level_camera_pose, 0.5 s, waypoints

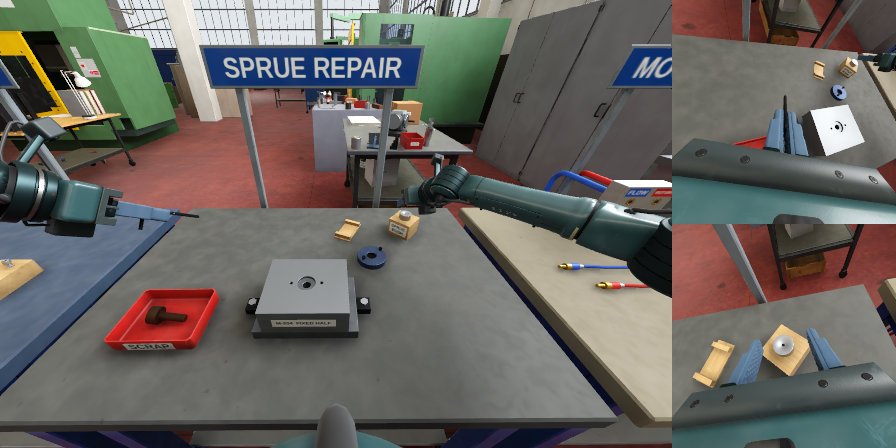R 227 328 585, -4 65 76, 100 -1 6, 62. L -305 204 325, 40 63 67, 90 -14 -40, 4. Base. Head 0 34. Camera 444, 0 57 82, 100 0 0
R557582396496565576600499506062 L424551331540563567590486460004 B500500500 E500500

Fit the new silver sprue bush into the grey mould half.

R556584397496565576600499506052 L424551331540563567590486460000 E501500
